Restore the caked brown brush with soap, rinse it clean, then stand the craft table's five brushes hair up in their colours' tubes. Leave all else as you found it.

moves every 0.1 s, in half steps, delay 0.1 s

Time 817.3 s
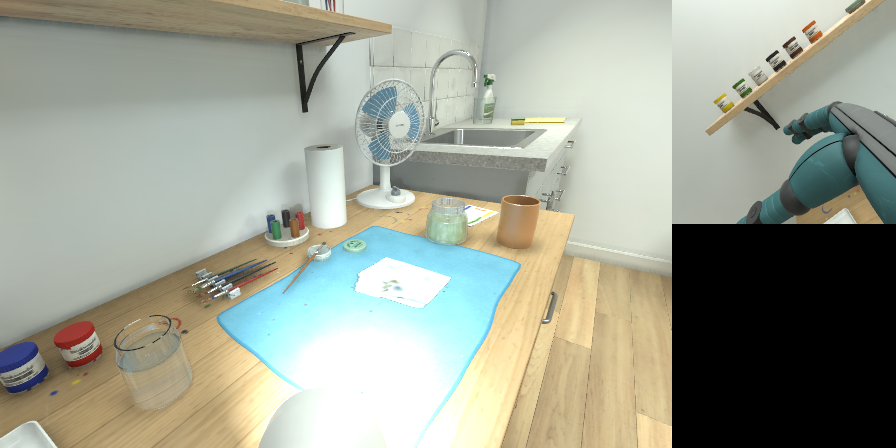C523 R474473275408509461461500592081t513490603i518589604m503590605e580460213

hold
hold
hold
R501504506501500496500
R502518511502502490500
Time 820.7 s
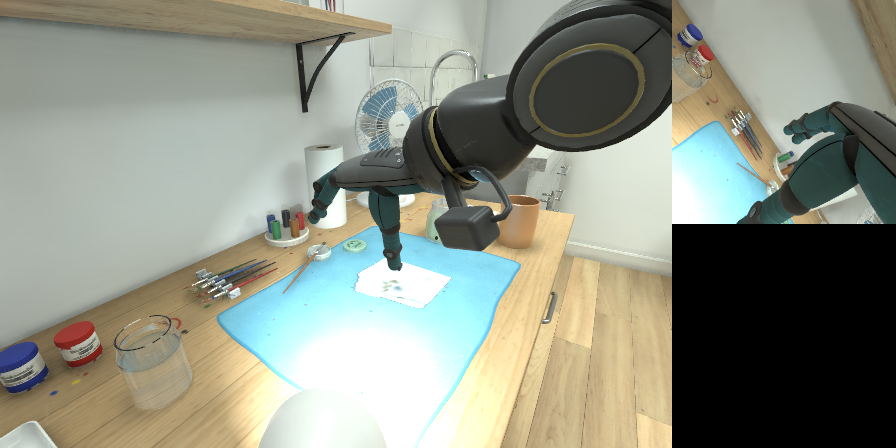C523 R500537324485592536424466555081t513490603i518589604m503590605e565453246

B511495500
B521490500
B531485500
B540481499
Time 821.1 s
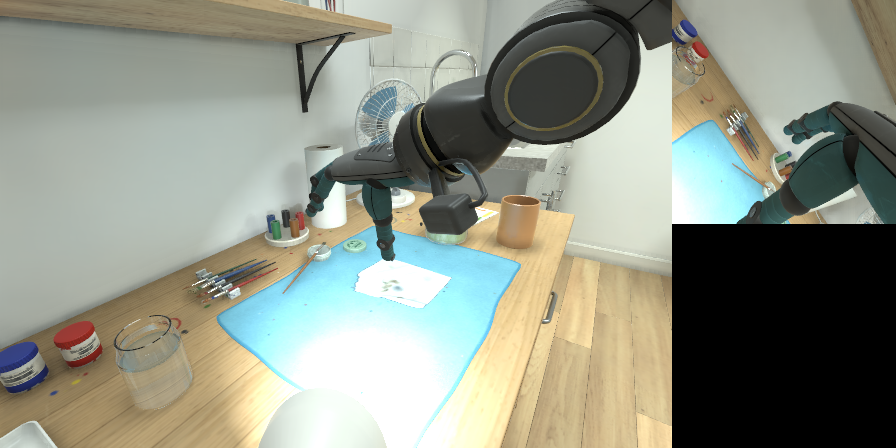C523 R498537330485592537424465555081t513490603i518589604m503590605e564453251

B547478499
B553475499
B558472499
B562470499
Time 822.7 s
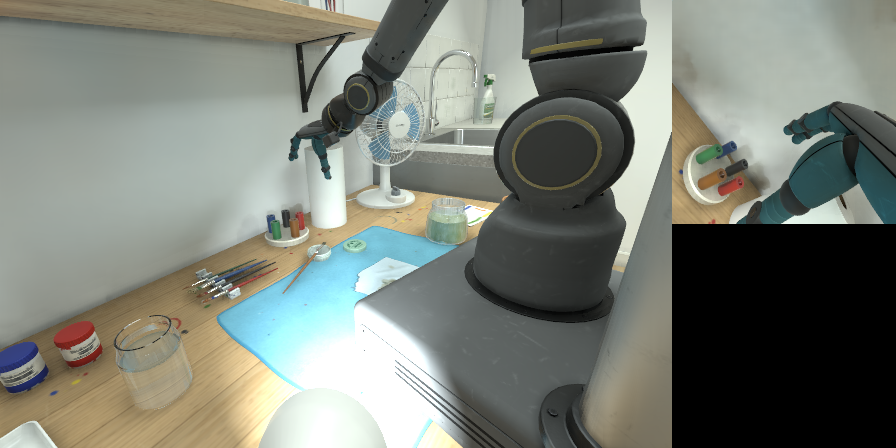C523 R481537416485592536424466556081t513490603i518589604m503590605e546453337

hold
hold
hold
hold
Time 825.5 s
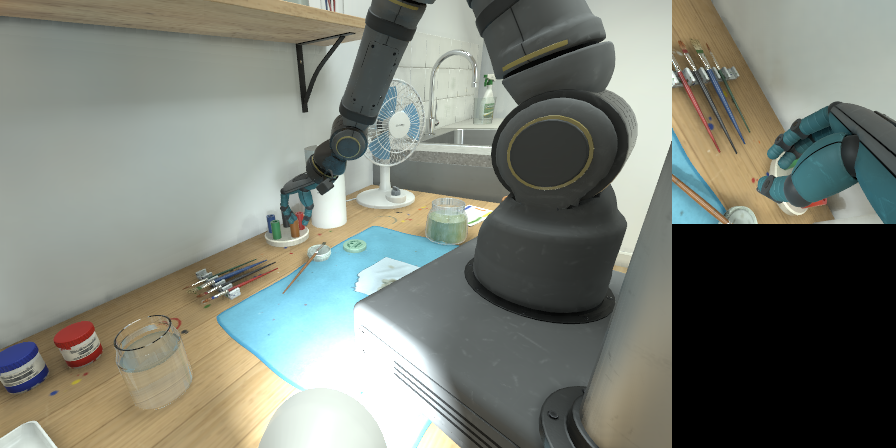C523 R474563405493598518410486541016t513524605i520553605m505554605e533459350

hold
Ri500501500
Ri500501500
hold
hold
R502500502
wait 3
R504506501500498502500
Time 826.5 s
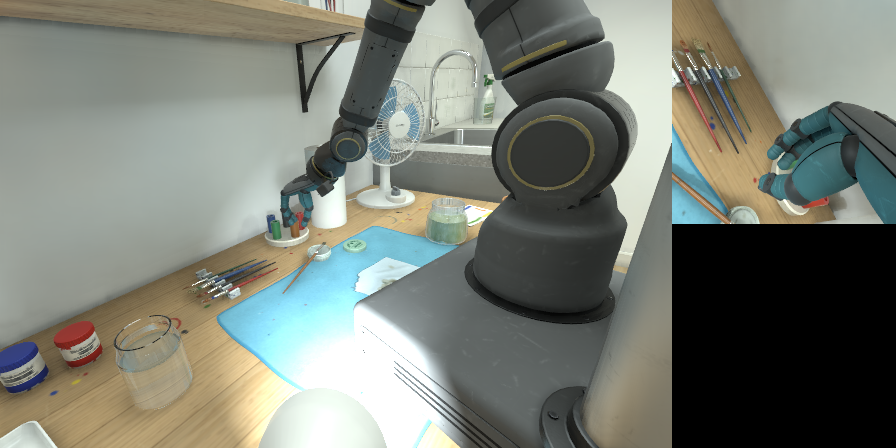C523 R474564405493598518410486541014t513526605i520552605m505553605e532459351

R507516497501498506500
R515534492504498513500
R522546489507498517500
R528554490511498522500
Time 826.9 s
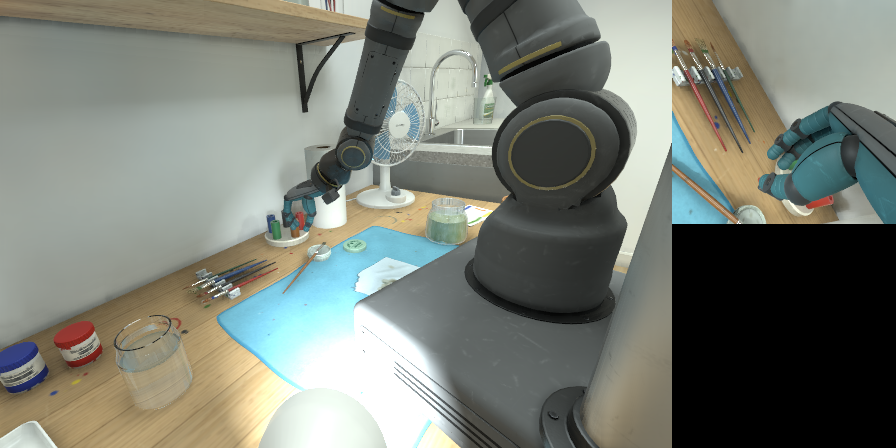C523 R476569403487597519410480540014t513526605i520552605m505553605e529461353

R528556490511500522500
R524546492509500518500
R517532495506500511500
R510516498505500507500
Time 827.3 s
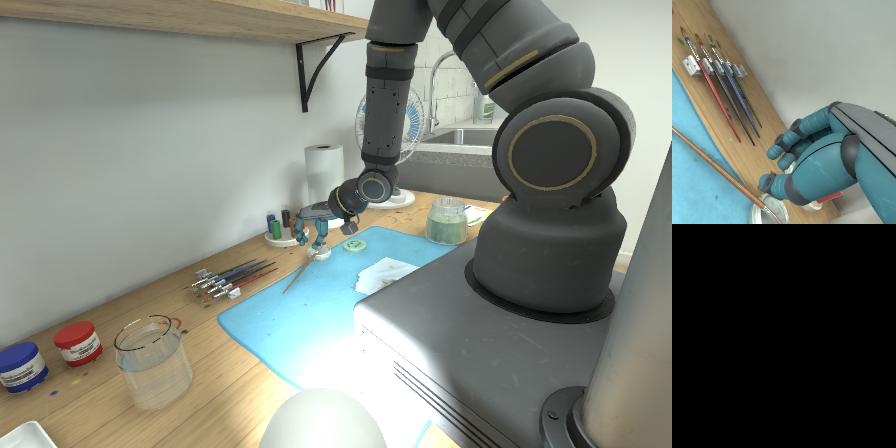C523 R479577402476594525413468538014t513526605i520552605m505553605e524467359

hold
hold
hold
R498504502
R497512504
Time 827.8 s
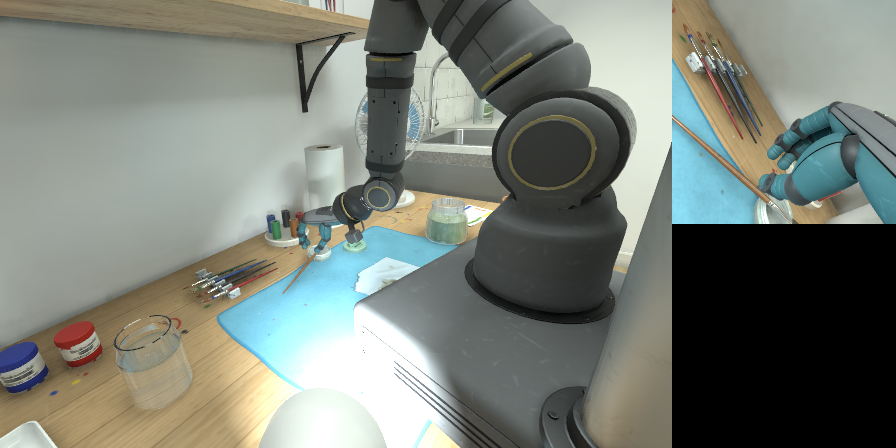C523 R480578402475593526414466537014t513526605i520552605m505553605e523468360

R493522507
R492532511
R488538512
R488542510
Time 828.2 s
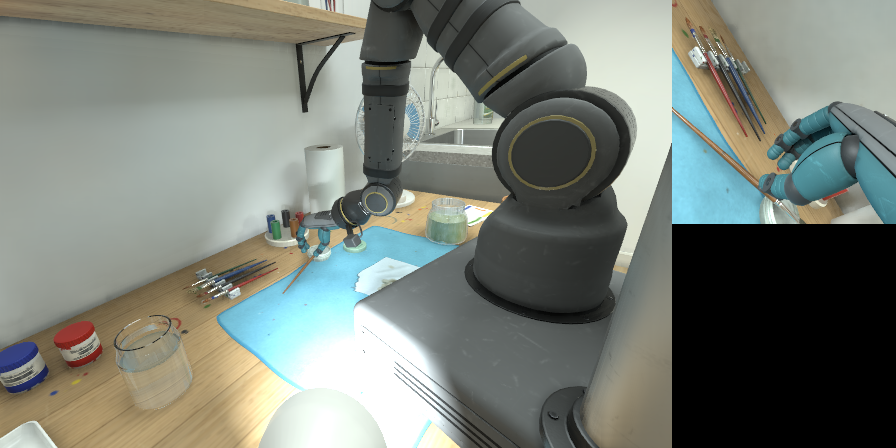C523 R479582403475593526414466537014t513526605i520552605m505553605e520472363

R491536509500498500500
R493528507
R495516505
R497510506
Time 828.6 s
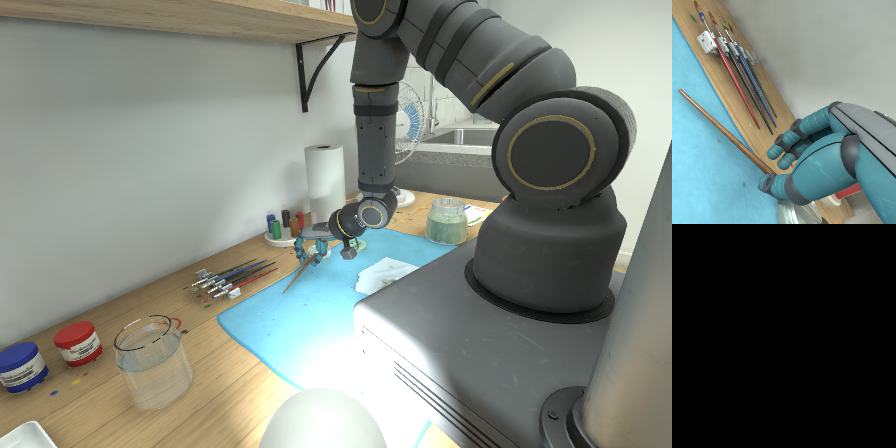C523 R477588404475593526413466537014t513526605i520552605m505553605e517477366

hold
hold
hold
Rt500504500i500497500m500497500
Rt500506500i500495500m500495500
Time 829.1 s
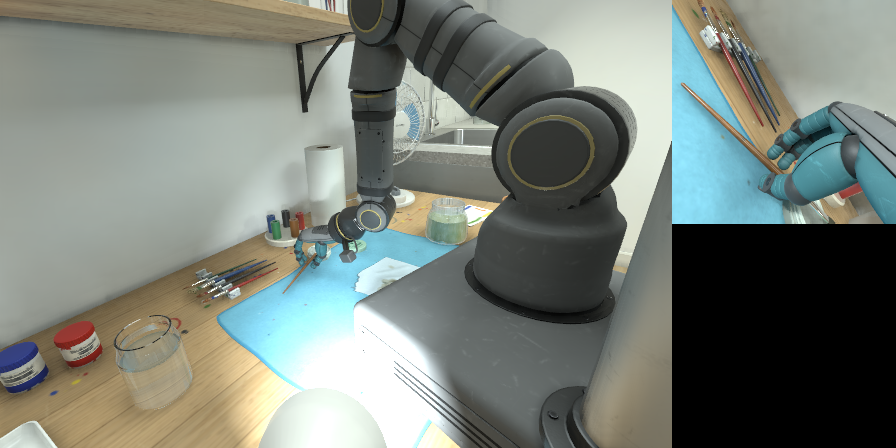C523 R477589405475593526413466537014t513526605i520552605m505553605e516478367

R500498500t500506500i500495500m500494500
Rt500506500i500494500m500494500
Rt500501500i500494500m500494500
Rt500503499i500499499m500499499
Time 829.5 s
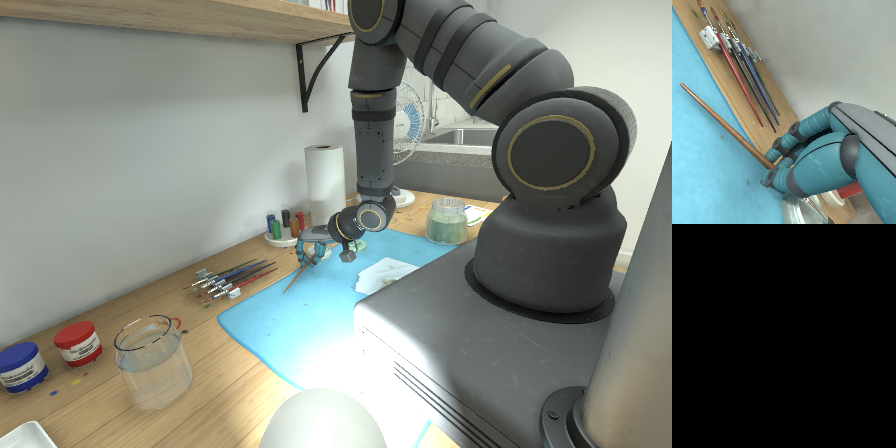C523 R477589405475593526413466537004t513531605i520547606m505547606e516478367

hold
hold
hold
hold
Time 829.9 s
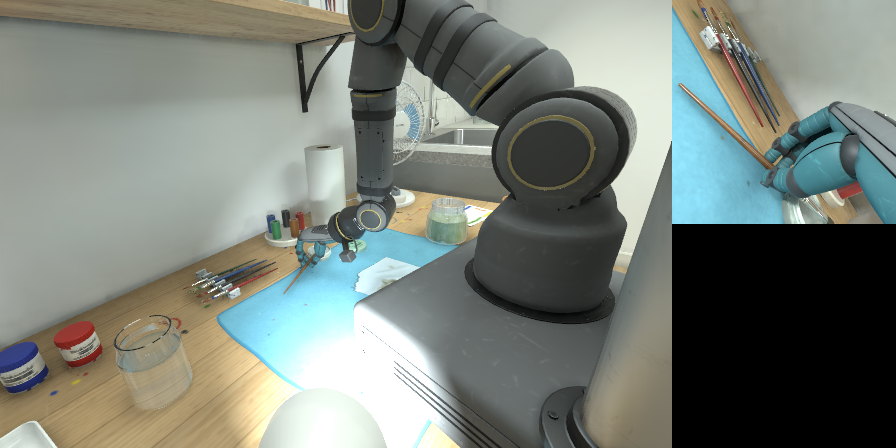C523 R477589405475593526413466537004t513531605i521547605m505547606e516478367

hold
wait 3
R502492500t501505498i499497499m500497499
R502484500t501506498
R502470500
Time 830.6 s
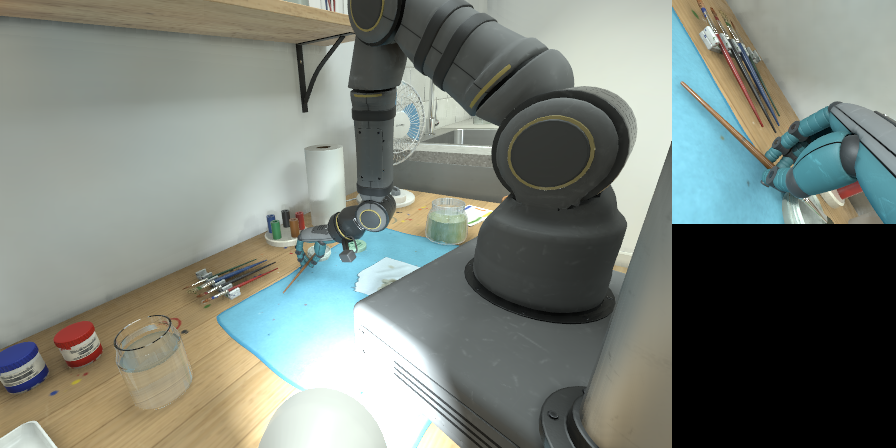C523 R477588405475593526413466537003t513531605i520547605m506547606e517477366

R500460500
R500458502
R500466502
R500480500
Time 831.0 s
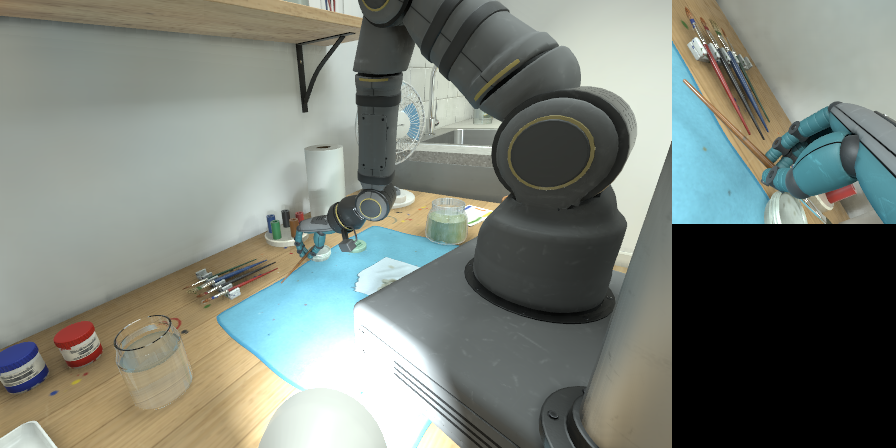C523 R477582405475593526413466537003t513532605i520547605m506547606e520472363

hold
R500498500
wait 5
Rt500506498
hold
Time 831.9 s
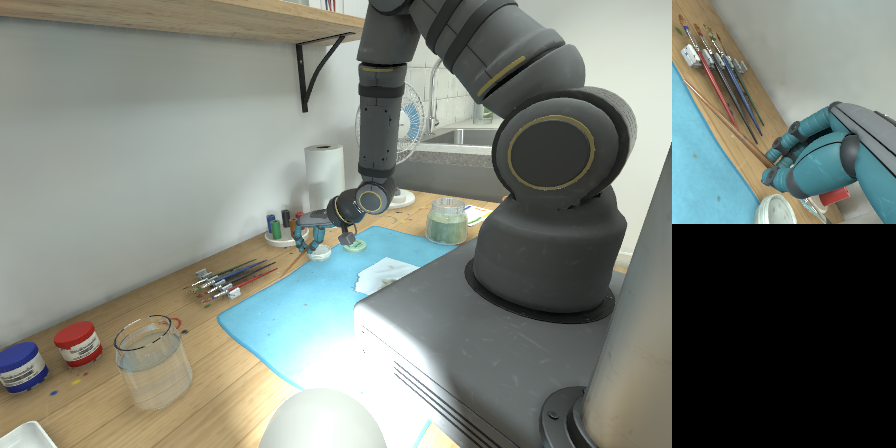C523 R477580405475593526413466537003t513532605i520547605m506547606e521471362

hold
hold
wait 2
R502492502498502502500
R502484502495506505500
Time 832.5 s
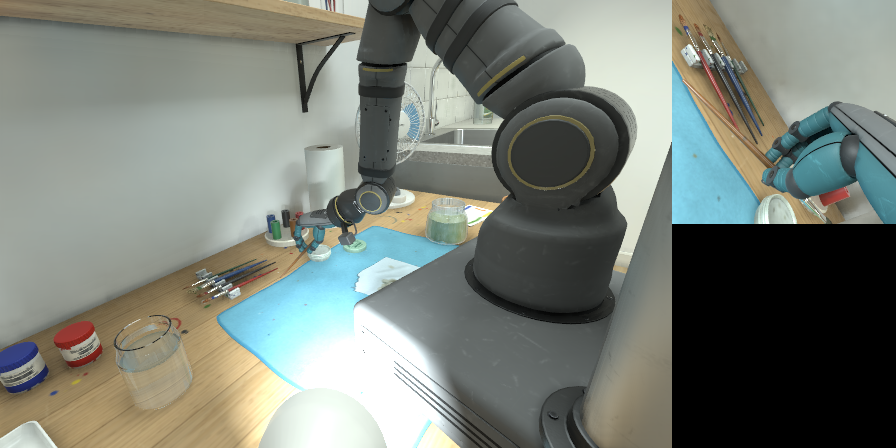C523 R477580405475593526413466537003t513532604i520547605m506547606e521471362

R505472507492510511500
R509464509487514518500
R516458517484520524500e523482493
R521454521482522528500
